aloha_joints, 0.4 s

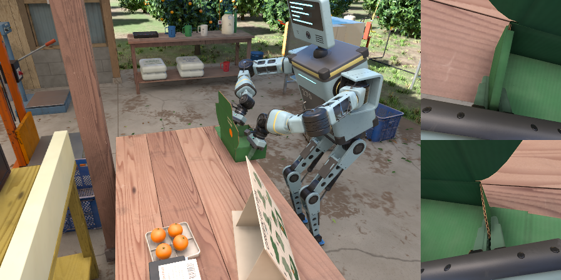R joints 104 43 -109 114 25 -50 78, 537 -130 36, 62 27 -73, 38 -93 -2, 3. L joints 109 33 -110 109 52 -68 89, 511 134 21, 39 1 -92, 1 -100 0, 10. Torso joints 416. Base. Camera 1030 1334 835, -22 -85 -48, -97 25 0
[1.902, 0.570, -1.922, 1.898, 0.902, -1.184, 1.559, 0.09, 1.811, 0.742, -1.903, 1.988, 0.439, -0.877, 1.369, 0.03, 0.416, 0.000, 0.000, 0.000]

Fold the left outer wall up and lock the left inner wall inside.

[1.861, 0.551, -1.946, 1.854, 0.825, -1.154, 1.584, 0.08, 1.803, 0.728, -1.905, 1.973, 0.407, -0.901, 1.373, 0.04, 0.415, 0.000, 0.000, 0.000]
